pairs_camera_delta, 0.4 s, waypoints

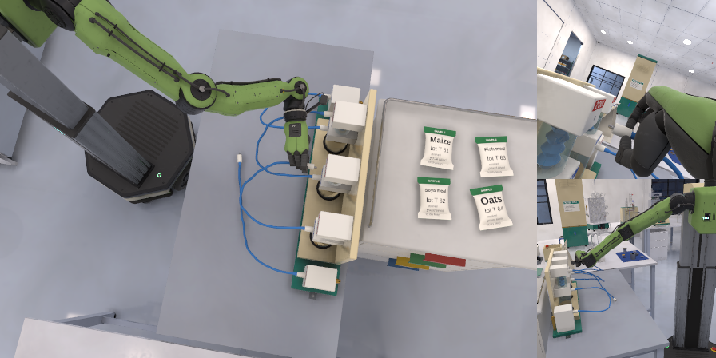R 105 -27 1287, 18 81 55, -15 58 -80, 3, tips 18 33 106, 18 58 108, 7 45 62, -11 44 56. Base. Camera 1533, -1 -22 -97

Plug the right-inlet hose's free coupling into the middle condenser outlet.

position x=+2 y=+0 z=-1 rotation rx=+0.3 ry=+0.1 rz=-0.2 grip=-3 thumb thumb_x=+1 thumb_y=+14 thumb_z=-7 index index_x=+4 index_y=-15 index_z=-10 middle middle_x=+0 middle_y=+0 middle_z=+0 ring ring_x=+0 ring_y=+0 ring_z=-1 | base forward=+0 left=+0 turn_left=+0.0
